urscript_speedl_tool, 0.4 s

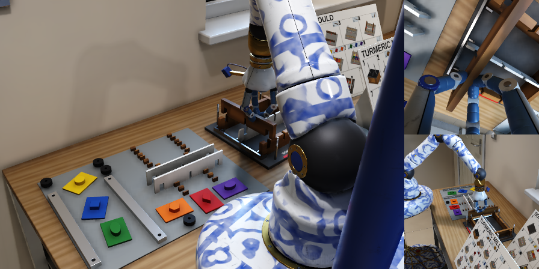R 152 553 959, 0 100 0, 77 0 63, 5, tips 0 -15 145, 4 7 142, -6 7 142. Base. Camera 662, 0 54 84, 100 -1 0

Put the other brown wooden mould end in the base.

speedl(in_tool([0.001, 0.000, 0.008, 0.02, 0.05, -0.03]), a=5)
rq_move(218)
set_thumb([0.000, 0.000, 0.000])
set_index([0.000, 0.000, 0.000])
set_middle([0.000, 0.000, 0.000])
set_base([0.000, 0.000, 0.000])
